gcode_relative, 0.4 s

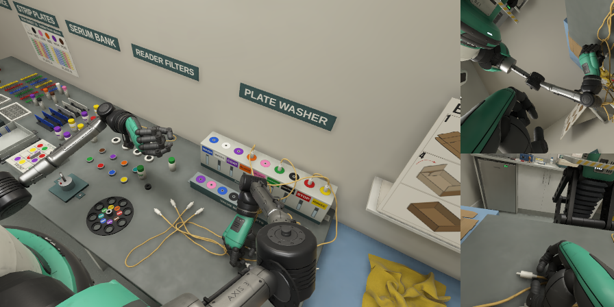R 392 -233 15, -14 -44 -89, -96 27 1, 6, tips 18 32 107, 18 62 108, 7 44 74, -10 40 66, -21 39 60. L 463 61 278, 54 -84 10, 84 54 0, 6, tips 17 -32 106, 18 -62 108, 6 -44 74, -10 -40 66, -21 -39 59. Base. Camera 77 -306 754, 63 32 -70, 51 -86 7

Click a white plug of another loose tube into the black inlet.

T1 G91 G1 X-6.1 Y0.0 Z-2.5 A-0.1 B-0.2 C-0.2 S6.4
